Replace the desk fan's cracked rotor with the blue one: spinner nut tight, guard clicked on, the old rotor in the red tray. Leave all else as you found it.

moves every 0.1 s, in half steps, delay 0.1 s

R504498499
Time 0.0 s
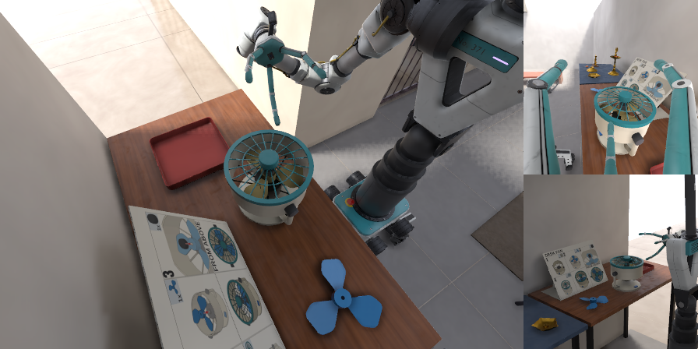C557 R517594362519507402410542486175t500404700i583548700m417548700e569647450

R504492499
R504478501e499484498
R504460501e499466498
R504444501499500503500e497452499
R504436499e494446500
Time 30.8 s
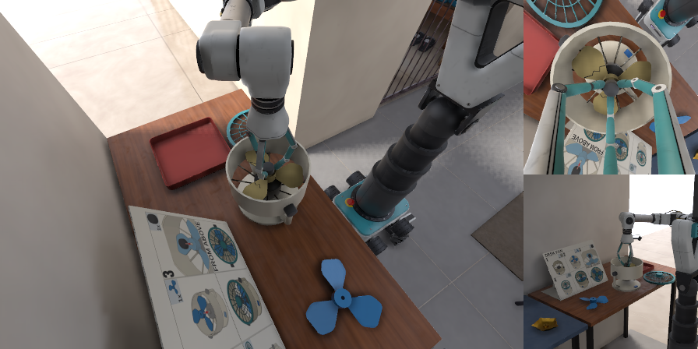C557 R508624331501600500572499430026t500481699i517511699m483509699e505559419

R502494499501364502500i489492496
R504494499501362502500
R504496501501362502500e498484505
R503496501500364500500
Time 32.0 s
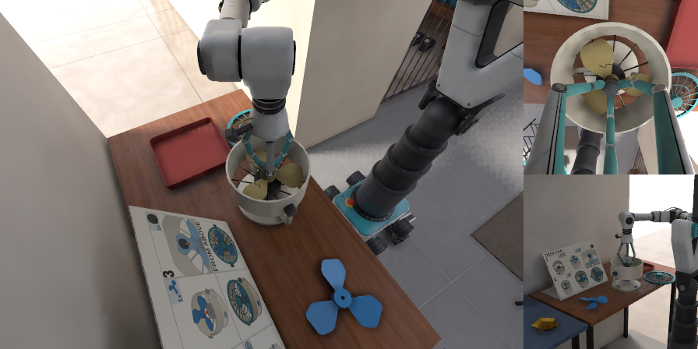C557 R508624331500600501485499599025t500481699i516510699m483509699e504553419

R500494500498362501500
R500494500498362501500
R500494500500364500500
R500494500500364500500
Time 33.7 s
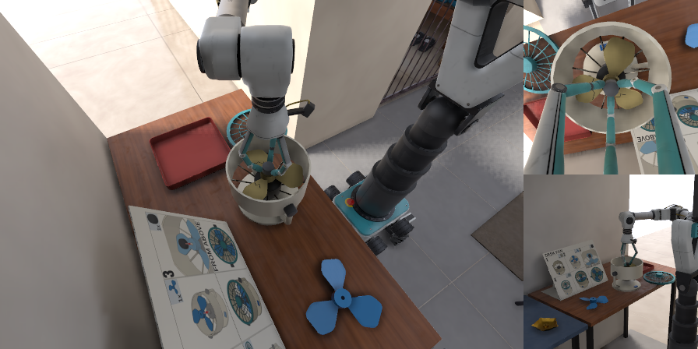C557 R507624331500600500471500404025t500481699i517510699m484509699e503549419

R504494499500514500500t500501500i500500501m500500501
R504494499500552500500t500499500i501501500m499500500
R504496499500594500500t500499500i501501500m499501500
R504498499500624500500t500499499i501501499m499501499
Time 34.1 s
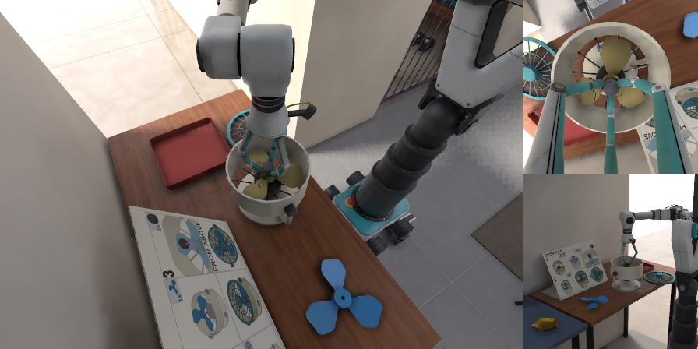C557 R508623331500600499455500411029t500479699i519510700m483510700e503549419

R502498499500634500500t500499499i502501499m498501499
R502498499500636500500t500498500e501502504
R502498499500636500500t500498500
R502498499500636500500t500499500
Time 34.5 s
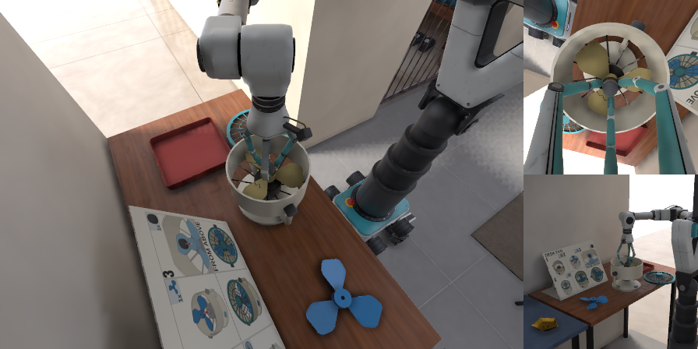C557 R508623331500600499402500481034t500476699i521511699m480512699e503550419

R503498501500638500500i501501501m498501501
R503498501500638500500t500499501
R504498501500638500500
R504498499500636500500
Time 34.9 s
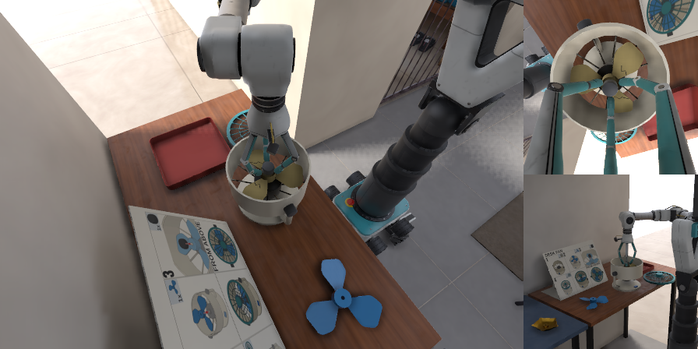C557 R508624331500600500420500561037t500475699i522512700m479512699e504551420

R504498499502636499500m499500500
R502498499502636499500
R502498499501638502500e501504502
R504498499501638502500
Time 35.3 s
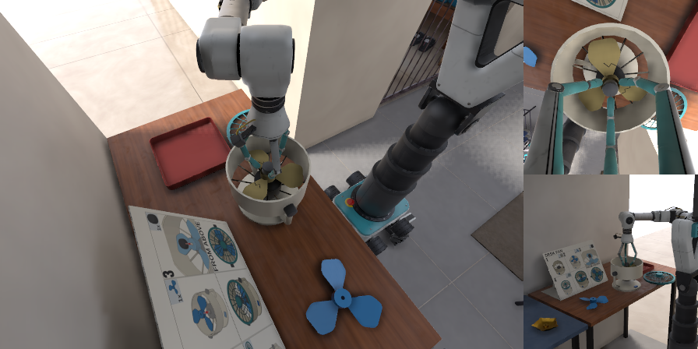C557 R507624331500600500481500598038t500475700i522512700m478512699e504553419

R504498499501638502500
R504498499500636500500
R502498499500636500500
R502496499500636500500
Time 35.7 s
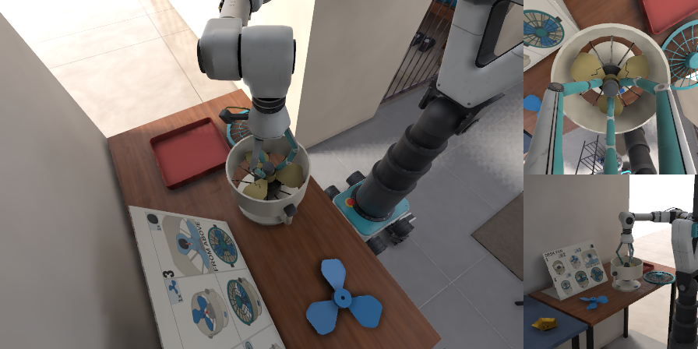C557 R508624331500600500560500580038t500475700i522512700m478512699e504554419

R502496499500638500500e501506504
R504498499500638500500
R504498499500638500500
R504498499500636500500
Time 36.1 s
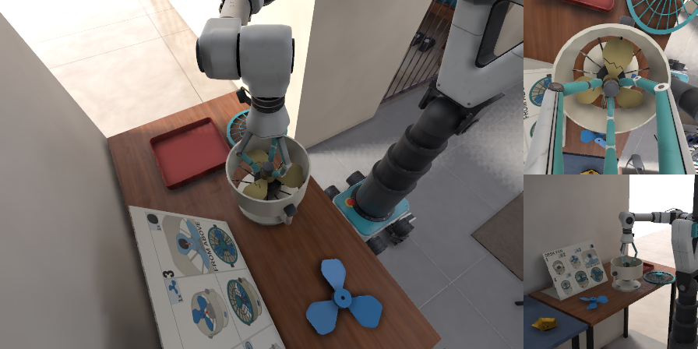C557 R508624331500600500600500498038t500475700i522512700m478512699e504556419

R502498499500636500500
R502498499502636499500
R503498501502630499500
R504498499500592500500
